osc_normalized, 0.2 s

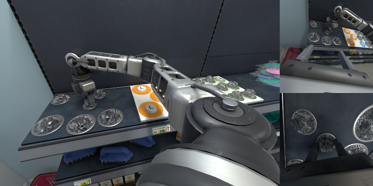R 522 -320 1037, 1 0 -100, -97 23 -1, 50. L 374 -5 1247, 38 -73 -57, -84 -53 12, 83. Base. Head -58 33. Camera 87 -75 1372, 45 -71 -54, -85 -53 0

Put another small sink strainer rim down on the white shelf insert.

[-0.026, -0.017, 0.142, 0.000, 0.000, 0.000, 0.25, 0.000, 0.000, 0.000, 0.000, 0.000, 0.000, -0.51, 0.000, 0.000, 0.000, 0.000, 0.000]
